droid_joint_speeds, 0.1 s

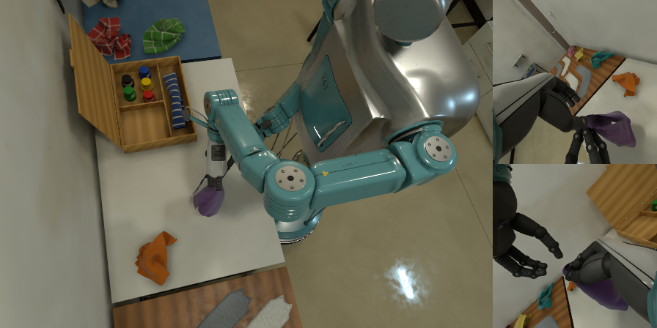R joints -6 0 -42 107 -36 -35 128, 405 74 321, 49 85 -19, 81 -53 -27, 0, tips 15 40 125, 22 50 125, 4 47 125. L joints 92 7 -108 88 80 -107 161, 434 94 364, 0 0 -100, -17 -99 0, 34, tips 15 -22 124, 21 -71 125, 4 -71 125. Torso joints 506. Base. Camera 531 404 1275, -20 -33 -92, -96 23 12

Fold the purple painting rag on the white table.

[0.19, 0.24, -0.08, 0.23, 0.37, -0.40, -0.31, 1.00, 0.000, 0.000, 0.000, 0.000, 0.000, 0.000, 0.000, 0.000, 0.000, 0.15, 0.37, -0.06, 0.60, -0.29, 0.12, 0.06, 0.65, 0.000, 0.000, 0.000, 0.000, 0.000, 0.000, 0.000, 0.000, 0.000, 0.000, 0.000, 0.000, 0.00]
